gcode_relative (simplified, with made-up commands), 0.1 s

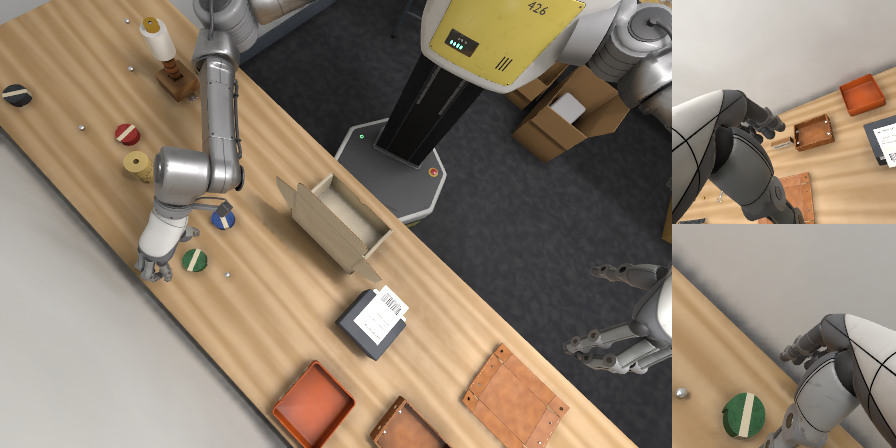R 801 -389 95, 5 -1 -100, 99 -11 5, 97, tips 9 -7 134, 24 104 137, 6 109 135, -11 109 131. L 626 250 418, 0 0 -100, -100 0 0, 104, tips 9 10 133, 25 -112 135, 7 -113 135, -11 -113 131. Base. Camera 812 -114 825, -31 0 -95, -43 89 14

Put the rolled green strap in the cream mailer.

T1 G91 G1 X-1.2 Y1.2 Z-13.5 A0.0 B0.0 C0.0 S94.4
T1 M100 (thumb) 0.6 3.0 0.1
T1 M100 (middle) 0.0 -2.5 0.0
T1 M100 (ring) 0.0 -2.4 0.0
T2 G91 G1 X-0.3 Y0.4 Z0.1
